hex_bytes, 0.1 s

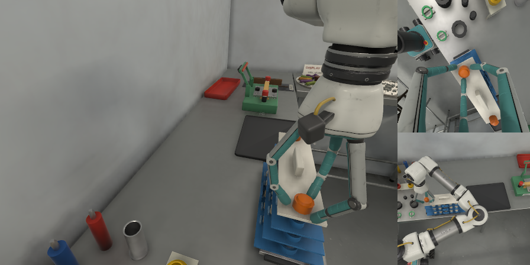R 166 268 220, 0 100 0, -20 0 98, 38, tips 0 -26 199, 22 13 199, -22 13 199. Base. Camera 414, -1 52 86, 100 2 0

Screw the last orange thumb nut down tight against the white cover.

8077FF8028007FE561C74800800800800800800800800800800800800
